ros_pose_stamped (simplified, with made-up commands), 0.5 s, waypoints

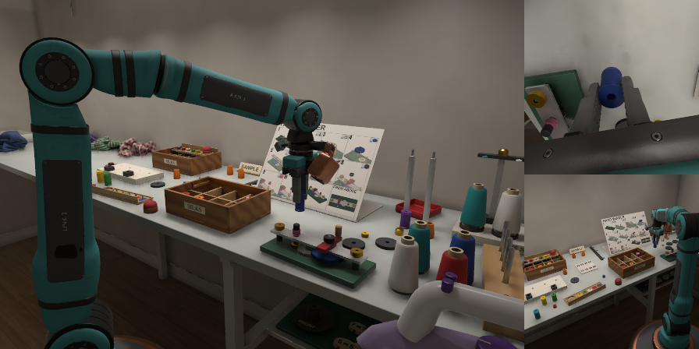R 637 -81 901, 0 -1 -100, 93 36 0, 25. Base. Camera 62 -814 1220, 51 82 -26, 85 -53 -1
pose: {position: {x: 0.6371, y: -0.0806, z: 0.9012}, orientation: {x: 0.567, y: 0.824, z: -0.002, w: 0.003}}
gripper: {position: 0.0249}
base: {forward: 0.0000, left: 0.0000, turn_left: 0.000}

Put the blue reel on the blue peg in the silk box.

pose: {position: {x: 0.5754, y: 0.0767, z: 0.9459}, orientation: {x: 0.566, y: 0.824, z: -0.001, w: 0.001}}
gripper: {position: 0.0003}
base: {forward: 0.0000, left: -0.0002, turn_left: 0.000}
